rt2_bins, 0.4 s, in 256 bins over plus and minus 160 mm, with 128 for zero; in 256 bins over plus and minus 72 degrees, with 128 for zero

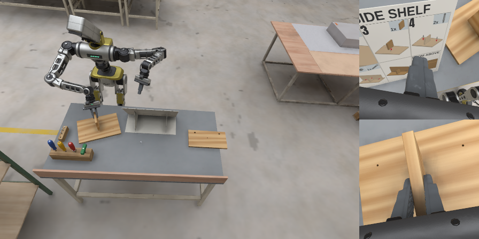R 492 61 115, 53 24 -81, 41 -91 0, 15. L 364 396 310, 54 -20 -82, -34 -94 0, 0. Base. Camera 1439 659 1437, -61 4 -79, -6 99 10

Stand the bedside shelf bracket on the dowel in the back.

0 128 128 122 128 128 128 253 128 128 128 128 128 128 255 128 128 128
